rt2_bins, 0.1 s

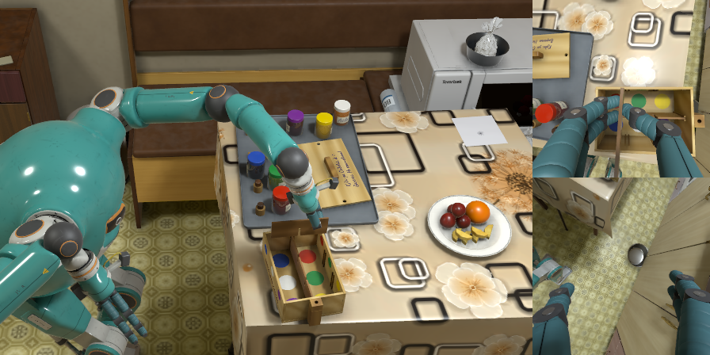R 286 -377 982, 39 -1 -92, 62 -73 28, 126, tips 0 -75 146, 12 74 147, -12 74 147. L 666 1 930, 29 18 -94, 29 -95 -9, 0, tips 0 7 145, 12 -8 146, -12 -7 146. Base. Camera 649 -1217 2241, -7 72 -70, 99 12 3

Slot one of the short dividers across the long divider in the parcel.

0 128 128 128 128 128 128 0 128 128 128 128 128 128 128 128 128 128 127 122 128 127 132 255 128 128 128 128 128 128 128 128 128 128 128 128
